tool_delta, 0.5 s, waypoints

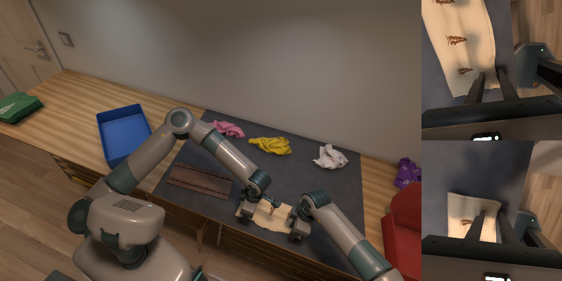R 357 907 337, 0 100 0, -40 0 -92, 36. L 180 907 406, 0 100 1, -40 0 -92, 36. Base. Camera 1820, 3 74 67, 100 -3 0

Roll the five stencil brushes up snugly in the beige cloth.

R500494501500500500482 L499495503500500500482 B500500500
